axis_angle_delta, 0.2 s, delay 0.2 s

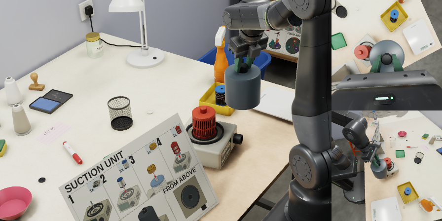R 442 -244 294, 29 -13 -95, -41 -91 0, 31. Camera -373 1040 1157, 56 -62 -56, -78 -63 -8

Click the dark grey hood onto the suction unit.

position: 4.8 7.5 4.4; rotation: -0.01 0.02 1.00 11.5; gripper: 2.1
